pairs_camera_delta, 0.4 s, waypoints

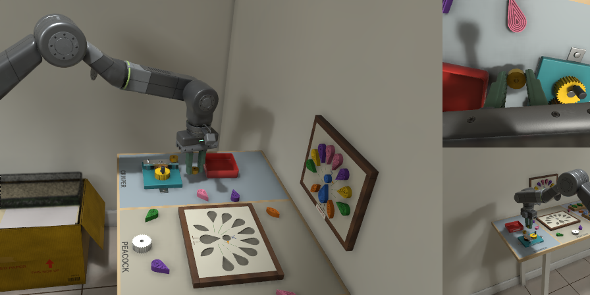R -78 62 1192, -11 87 48, -88 14 -46, 25. Camera 680, 10 -87 -48

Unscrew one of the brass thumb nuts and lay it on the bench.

position x=-3 y=+29 z=+15 rotation rx=-1.4 ry=+13.0 rz=+6.7 grip=-12
